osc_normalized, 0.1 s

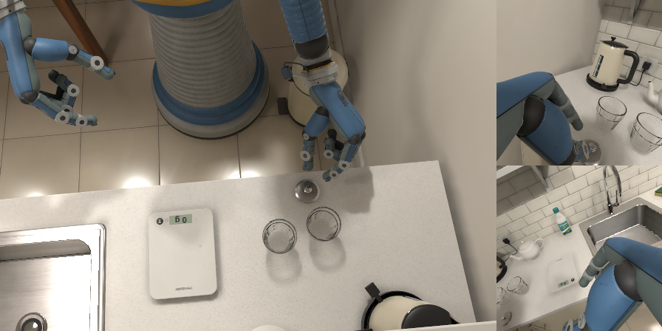R 637 -173 290, 15 73 -66, 87 -41 -26, 52, tips 27 21 198, 26 128 200, 11 70 120, -18 65 107. L 784 330 81, 57 -35 -74, -56 -83 -5, 13, tips 26 -48 198, 28 -102 200, 11 -70 120, -18 -65 107. Camera 1098 146 1126, -31 0 -95, 9 100 -2

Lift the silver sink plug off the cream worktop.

[0.000, -0.001, 0.000, 0.000, 0.000, 0.000, 0.32, 0.000, 0.000, 0.000, 0.000, 0.000, 0.000, 0.000, 0.000, 0.000, 0.000, 0.000, 0.000, 0.039, -0.030, -0.050, 0.019, -0.002, -0.004, 0.83, 0.000, 0.000, 0.000, 0.000, 0.000, 0.000, 0.000, 0.000, 0.000, 0.000, 0.000, 0.000]
